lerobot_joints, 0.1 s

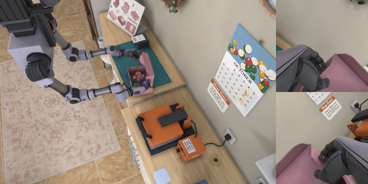R joints 13 -5 84 53 -25 28, 655 -111 172, 52 84 -14, 85 -52 0, 29, tips 16 26 124, 23 70 125, 5 70 125, -11 40 63, -27 38 58. L joints 13 -6 84 51 -24 28, 654 105 171, 52 -84 -14, -85 -53 0, 31, tips 15 -25 124, 23 -72 125, 5 -71 125, -11 -40 64, -27 -38 58. Torso joints 710. Base. Camera 481 -1073 1497, 7 55 -83, 99 -16 -3
{"right_j1.pos": 13.2, "right_j2.pos": -4.8, "right_j3.pos": 83.7, "right_j4.pos": 52.7, "right_j5.pos": -24.6, "right_j6.pos": 27.7, "right_grip.pos": 30, "right_thumb_x.pos": 15.5, "right_thumb_y.pos": 26.4, "right_thumb_z.pos": 124.2, "right_index_x.pos": 22.5, "right_index_y.pos": 69.8, "right_index_z.pos": 125.0, "right_middle_x.pos": 5.0, "right_middle_y.pos": 69.9, "right_middle_z.pos": 125.1, "right_ring_x.pos": -11.4, "right_ring_y.pos": 40.4, "right_ring_z.pos": 63.3, "right_little_x.pos": -27.1, "right_little_y.pos": 37.7, "right_little_z.pos": 57.6, "left_j1.pos": 13.0, "left_j2.pos": -5.8, "left_j3.pos": 83.8, "left_j4.pos": 51.4, "left_j5.pos": -24.2, "left_j6.pos": 27.9, "left_grip.pos": 32, "left_thumb_x.pos": 15.5, "left_thumb_y.pos": -25.3, "left_thumb_z.pos": 124.0, "left_index_x.pos": 22.7, "left_index_y.pos": -71.9, "left_index_z.pos": 125.3, "left_middle_x.pos": 5.0, "left_middle_y.pos": -70.7, "left_middle_z.pos": 125.1, "left_ring_x.pos": -11.4, "left_ring_y.pos": -40.2, "left_ring_z.pos": 64.0, "left_little_x.pos": -27.1, "left_little_y.pos": -37.9, "left_little_z.pos": 57.9, "t1.pos": 709.7, "forward.pos": 0.0, "left.pos": 0.0, "turn_left.pos": 0.0}

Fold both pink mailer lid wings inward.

{"right_j1.pos": 13.4, "right_j2.pos": -2.8, "right_j3.pos": 84.5, "right_j4.pos": 54.6, "right_j5.pos": -28.4, "right_j6.pos": 26.9, "right_grip.pos": 46, "right_thumb_x.pos": 15.4, "right_thumb_y.pos": 17.6, "right_thumb_z.pos": 124.6, "right_index_x.pos": 23.5, "right_index_y.pos": 78.8, "right_index_z.pos": 125.0, "right_middle_x.pos": 5.0, "right_middle_y.pos": 75.9, "right_middle_z.pos": 125.3, "right_ring_x.pos": -11.5, "right_ring_y.pos": 40.1, "right_ring_z.pos": 65.5, "right_little_x.pos": -27.2, "right_little_y.pos": 37.9, "right_little_z.pos": 59.7, "left_j1.pos": 13.4, "left_j2.pos": -4.0, "left_j3.pos": 84.4, "left_j4.pos": 53.2, "left_j5.pos": -28.5, "left_j6.pos": 27.1, "left_grip.pos": 47, "left_thumb_x.pos": 15.5, "left_thumb_y.pos": -17.6, "left_thumb_z.pos": 123.9, "left_index_x.pos": 23.7, "left_index_y.pos": -78.9, "left_index_z.pos": 125.2, "left_middle_x.pos": 5.0, "left_middle_y.pos": -78.7, "left_middle_z.pos": 125.1, "left_ring_x.pos": -11.5, "left_ring_y.pos": -40.1, "left_ring_z.pos": 66.1, "left_little_x.pos": -27.4, "left_little_y.pos": -37.7, "left_little_z.pos": 59.2, "t1.pos": 709.7, "forward.pos": 0.1, "left.pos": -0.1, "turn_left.pos": 0.0}
